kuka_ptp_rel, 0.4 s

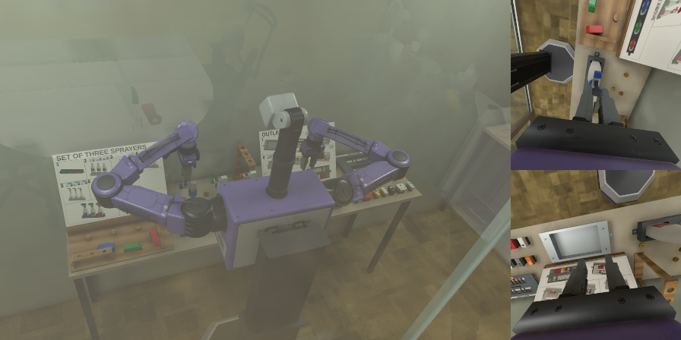R joints 132 82 51 124 -49 -109 73, 405 -336 274, 1 0 -100, -4 100 0, 34. L joints 89 60 104 124 -38 -127 21, 408 203 318, 1 0 -100, 100 3 1, 16. Torso joints 824. Base. Camera -717 455 1361, 68 -33 -65, -34 -93 12

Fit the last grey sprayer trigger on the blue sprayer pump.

R: PTP_REL {A1 0.20, A2 0.09, A3 -0.15, A4 0.05, A5 0.02, A6 -0.05, A7 -0.01}
L: PTP_REL {A1 -5.48, A2 0.36, A3 0.91, A4 1.01, A5 -6.00, A6 2.79, A7 -1.82}
L: GRIP(0.0)
